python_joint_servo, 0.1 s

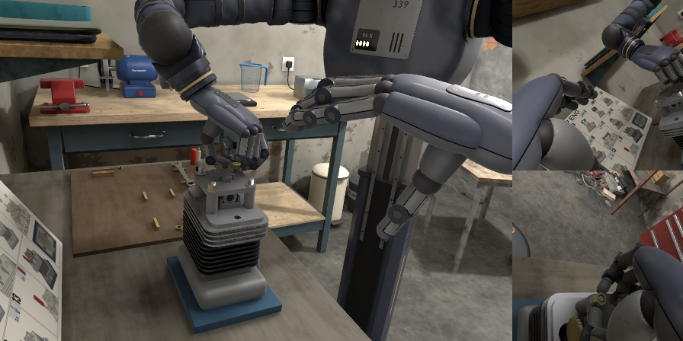R joints 82 32 -92 89 119 -70 -75, 469 -54 1056, 0 0 -100, -56 83 0, 8, tips 18 31 106, 18 64 108, 7 44 73, -10 40 63, -22 40 57. L joints 52 35 -26 64 120 -87 -74, 594 196 1166, 3 -64 -76, -4 76 -65, 96, tips 15 12 123, 21 -106 124, 4 -107 125, -13 -107 121, -28 -103 103. Torso joints 835. Base. Camera 895 335 1286, -72 -58 -36, -65 76 7
right.servo_j([1.423, 0.550, -1.612, 1.546, 2.072, -1.227, -1.305])
right.gripper.move(0.008)
right.move_thumb(0.018, 0.031, 0.106)
right.move_index(0.018, 0.064, 0.108)
right.move_middle(0.007, 0.044, 0.073)
right.move_ring(-0.010, 0.040, 0.063)
right.move_little(-0.022, 0.040, 0.057)
left.servo_j([0.900, 0.619, -0.456, 1.115, 2.091, -1.519, -1.283])
left.gripper.move(0.096)
left.move_thumb(0.015, 0.012, 0.123)
left.move_index(0.021, -0.106, 0.124)
left.move_middle(0.004, -0.107, 0.125)
left.move_ring(-0.013, -0.107, 0.121)
left.move_little(-0.028, -0.103, 0.103)
torso.move(0.835)
base.move(0.000, 0.000, 0.000)

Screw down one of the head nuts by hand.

right.servo_j([1.420, 0.397, -1.597, 1.365, 2.095, -1.534, -1.705])
right.move_thumb(0.018, 0.031, 0.107)
right.move_ring(-0.010, 0.040, 0.064)
right.move_little(-0.021, 0.041, 0.057)
left.servo_j([0.900, 0.619, -0.456, 1.117, 2.091, -1.518, -1.282])
left.move_thumb(0.016, 0.012, 0.123)
left.move_middle(0.004, -0.106, 0.125)
left.move_little(-0.028, -0.105, 0.103)
